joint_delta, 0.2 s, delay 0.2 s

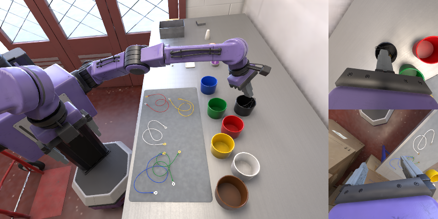R joints 145 9 69 78 105 116 -158, 424 18 223, 0 0 -100, 0 100 0, 94. L joints 119 17 -43 31 55 -75 149, 681 579 108, 40 22 -89, -20 -93 -32, 0. Torso joints 595. Camera 770 28 611, -47 44 -77, 75 65 -10

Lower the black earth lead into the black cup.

L442517512456501537500500
